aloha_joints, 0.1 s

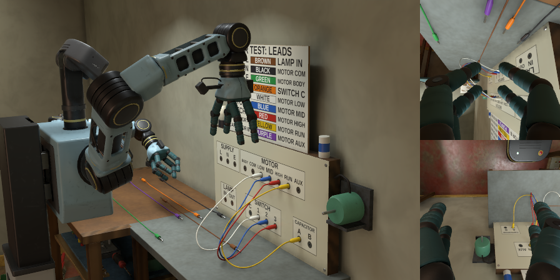R joints 18 136 4 93 -42 108 95, 320 -418 444, 0 0 -100, 0 100 0, 112, tips 19 -66 131, 19 66 131, -19 66 131, -19 -66 131. L joints 54 86 -60 101 134 -64 -164, 459 294 165, 20 -74 -64, 97 26 0, 22, tips 19 19 131, 19 -19 131, -19 -19 131, -19 19 131. Torso joints 683. Base. Camera -302 -1512 691, 45 87 -20, 89 -46 -3
[0.945, 1.499, -1.049, 1.768, 2.343, -1.114, -2.863, 0.20, 0.019, 0.019, 0.131, 0.019, -0.019, 0.131, -0.019, -0.019, 0.131, -0.019, 0.019, 0.131, 0.311, 2.371, 0.070, 1.623, -0.740, 1.893, 1.662, 1.00, 0.019, -0.066, 0.131, 0.019, 0.066, 0.131, -0.019, 0.066, 0.131, -0.019, -0.066, 0.131, 0.683, 0.000, 0.000, 0.000]

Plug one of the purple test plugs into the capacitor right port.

[0.874, 1.477, -1.090, 1.735, 2.352, -1.050, -2.960, 0.20, 0.019, 0.020, 0.131, 0.019, -0.020, 0.131, -0.019, -0.019, 0.131, -0.019, 0.019, 0.131, 0.311, 2.371, 0.071, 1.623, -0.739, 1.893, 1.663, 1.00, 0.019, -0.066, 0.131, 0.019, 0.066, 0.131, -0.019, 0.066, 0.131, -0.019, -0.066, 0.131, 0.683, 0.000, 0.000, 0.000]
